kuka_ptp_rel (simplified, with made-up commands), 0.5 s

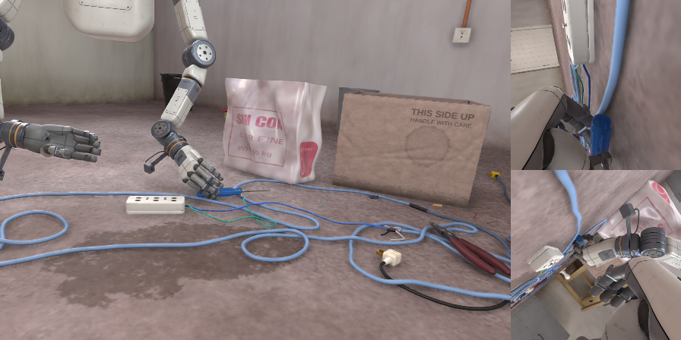R joints 26 20 -80 31 -4 66 -73, 391 -26 122, 74 67 3, -64 72 -28, 50, tips 15 14 124, 21 79 125, 4 79 125, -12 80 122, -27 82 109. L joints 10 19 -68 49 -50 -63 71, 354 283 17, 16 79 -60, -98 19 -1, 15, tips 15 -31 124, 21 -61 127, 4 -61 125, -13 -52 122, -28 -55 109. Torso joints 15. Camera 1246 157 329, -93 25 -26, 24 97 7

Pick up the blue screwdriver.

R: PTP_REL {A1 0.00, A2 0.14, A3 0.01, A4 0.29, A5 0.00, A6 -0.14, A7 0.01}
R: GRIP(49.9)
L: PTP_REL {A1 -1.14, A2 6.85, A3 -0.31, A4 15.06, A5 4.56, A6 -5.49, A7 -6.87}
L: GRIP(0.5)
L: SET_thumb({thumb_x 0.1, thumb_y -4.7, thumb_z -1.7})
L: SET_index({index_x -0.4, index_y 0.7, index_z -0.6})
L: SET_middle({middle_x 0.0, middle_y 1.8, middle_z -1.2})
